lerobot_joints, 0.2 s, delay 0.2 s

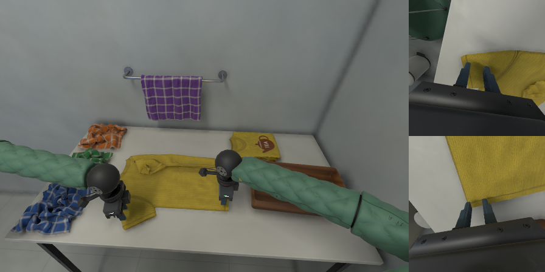R joints 120 67 -123 127 -86 78 -34, 609 -346 50, 4 0 -100, 100 0 4, 25. L joints 96 35 -94 133 89 -86 20, 523 18 55, 6 -1 -100, 97 22 6, 30. Torso joints 481. Base. Camera 146 -282 745, 77 3 -64, 5 -100 2
{"right_j1.pos": 120.1, "right_j2.pos": 67.1, "right_j3.pos": -123.2, "right_j4.pos": 126.9, "right_j5.pos": -86.3, "right_j6.pos": 78.1, "right_j7.pos": -33.8, "right_grip.pos": 23, "left_j1.pos": 96.3, "left_j2.pos": 35.0, "left_j3.pos": -94.1, "left_j4.pos": 132.9, "left_j5.pos": 89.4, "left_j6.pos": -85.8, "left_j7.pos": 20.5, "left_grip.pos": 27, "t1.pos": 480.7, "forward.pos": 0.0, "left.pos": 0.0, "turn_left.pos": 0.0}

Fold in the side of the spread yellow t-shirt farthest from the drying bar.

{"right_j1.pos": 119.2, "right_j2.pos": 68.7, "right_j3.pos": -123.8, "right_j4.pos": 127.6, "right_j5.pos": -86.5, "right_j6.pos": 78.6, "right_j7.pos": -34.7, "right_grip.pos": 23, "left_j1.pos": 94.5, "left_j2.pos": 33.3, "left_j3.pos": -94.8, "left_j4.pos": 133.5, "left_j5.pos": 90.4, "left_j6.pos": -85.7, "left_j7.pos": 11.9, "left_grip.pos": 27, "t1.pos": 480.8, "forward.pos": 0.0, "left.pos": 0.1, "turn_left.pos": 0.0}
